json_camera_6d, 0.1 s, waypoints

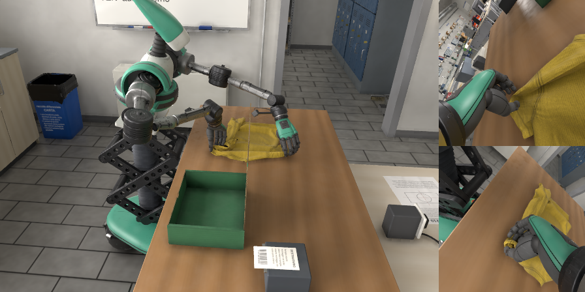R -31 4 1554, -6 94 33, 19 -32 93, 23, tips 15 28 125, 21 65 125, 4 66 125, -13 67 122, -28 68 109. L 282 23 1534, 19 86 47, -17 -44 88, 24, tips 15 -27 124, 21 -67 126, 4 -67 125, -13 -68 122, -27 -69 109. Base. Camera 1597, 1 -87 -49
{"right": {"position": [-0.031, 0.004, 1.554], "rotation": [-0.980, -0.115, 0.161, 0.190, -0.316, 0.930], "gripper": 0.023, "thumb": [0.015, 0.028, 0.125], "index": [0.021, 0.065, 0.125], "middle": [0.004, 0.066, 0.125], "ring": [-0.013, 0.067, 0.122], "little": [-0.028, 0.068, 0.109]}, "left": {"position": [0.282, 0.023, 1.534], "rotation": [-0.967, 0.246, -0.058, -0.166, -0.443, 0.881], "gripper": 0.024, "thumb": [0.015, -0.027, 0.124], "index": [0.021, -0.067, 0.126], "middle": [0.004, -0.067, 0.125], "ring": [-0.013, -0.068, 0.122], "little": [-0.027, -0.069, 0.109]}, "base": [0.000, 0.000, 0.000]}

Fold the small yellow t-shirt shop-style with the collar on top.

{"right": {"position": [-0.031, 0.004, 1.552], "rotation": [-0.980, -0.116, 0.162, 0.191, -0.311, 0.931], "gripper": 0.024, "thumb": [0.015, 0.028, 0.125], "index": [0.021, 0.067, 0.125], "middle": [0.004, 0.066, 0.125], "ring": [-0.013, 0.067, 0.122], "little": [-0.028, 0.070, 0.109]}, "left": {"position": [0.282, 0.022, 1.533], "rotation": [-0.967, 0.246, -0.058, -0.166, -0.443, 0.881], "gripper": 0.026, "thumb": [0.015, -0.027, 0.124], "index": [0.021, -0.068, 0.126], "middle": [0.004, -0.068, 0.125], "ring": [-0.013, -0.069, 0.122], "little": [-0.027, -0.070, 0.109]}, "base": [0.000, 0.000, 0.000]}
